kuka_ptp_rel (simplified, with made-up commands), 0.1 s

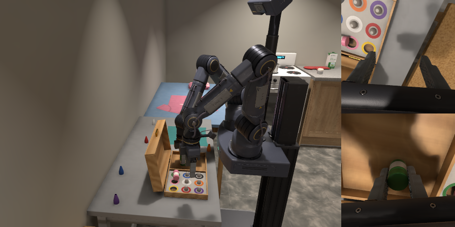R joints -50 64 -13 99 -6 32 34, 365 91 37, 0 0 -100, -26 97 0, 28. L joints 34 7 7 120 -26 47 5, 319 380 182, 0 0 -100, -26 97 0, 70. Torso joints 578. Base. Camera 311 1249 783, 9 -92 -38, -99 -10 0

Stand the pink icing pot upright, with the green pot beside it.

R: PTP_REL {A1 -0.24, A2 -1.87, A3 -0.10, A4 0.51, A5 -0.07, A6 1.35, A7 -0.16}
R: GRIP(22.1)
L: PTP_REL {A1 -2.14, A2 1.87, A3 0.89, A4 0.42, A5 -3.58, A6 0.67, A7 0.43}
L: GRIP(44.7)
